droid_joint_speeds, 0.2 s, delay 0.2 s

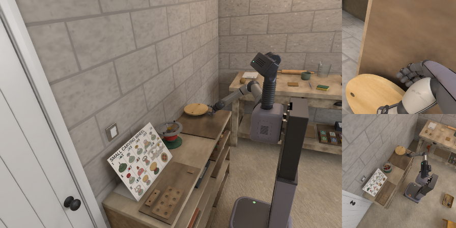R joints 118 69 29 94 -147 -39 -91, 558 -472 74, 88 -46 -8, -12 -6 -99, 60, tips 13 3 105, 17 75 105, 3 76 105, -11 76 102. Torso joints 785. Base. Camera -9 1181 976, 45 -76 -47, -88 -46 -11

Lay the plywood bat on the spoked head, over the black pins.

[-0.14, -0.25, 0.00, -0.38, 0.25, 0.23, -0.07, 0.26, 0.000, 0.000, 0.000, 0.000, 0.000, 0.000, 0.000, 0.000, 0.000, 0.000, 0.000, 0.000, 0.000, 0.000, 0.000, 0.00]
